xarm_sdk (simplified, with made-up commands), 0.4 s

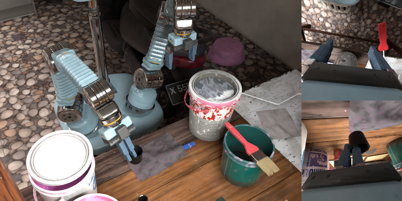R 568 -142 106, 48 17 -86, -22 97 7, 11. L 321 203 184, 0 0 -100, 0 100 0, 94. Camera 1104 -363 898, -63 35 -69, 49 87 -1
right.set_servo_cartesian([567.7, -142.1, 105.8, 175.2, 30.0, -169.8])
right.set_gripper_position(96)
left.set_servo_cartesian([321.1, 203.1, 184.2, 180.0, -0.1, 180.0])
left.set_gripper_position(850)

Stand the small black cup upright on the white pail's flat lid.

right.set_servo_cartesian([567.2, -142.3, 113.4, 175.2, 30.0, -169.8])
right.set_gripper_position(79)
left.set_servo_cartesian([320.6, 203.3, 191.5, 180.0, 0.0, 180.0])
